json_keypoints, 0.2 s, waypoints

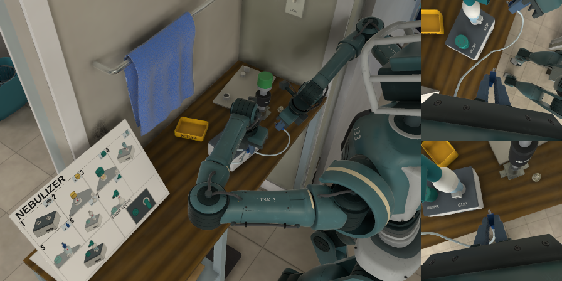R 417 -116 120, 38 -2 -92, -3 -100 0, 12. L 400 101 200, 5 -27 -96, -98 -20 0, 12. Base. Camera -74 859 1196, 43 -52 -74, -77 -64 1
{"right": {"points": [371.1, -114.0, 230.7, 417.2, -100.1, 119.6, 416.1, -132.0, 119.8]}, "left": {"points": [394.5, 133.5, 315.5, 384.6, 98.0, 200.1, 416.4, 104.3, 200.0]}, "base": [0.0, 0.0, 0.000]}

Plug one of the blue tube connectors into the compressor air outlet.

{"right": {"points": [361.9, -79.3, 221.6, 406.4, -67.9, 109.9, 405.5, -94.4, 110.0]}, "left": {"points": [429.4, 168.5, 300.9, 426.3, 124.2, 188.6, 452.5, 130.7, 188.6]}, "base": [0.0, -0.1, 0.000]}
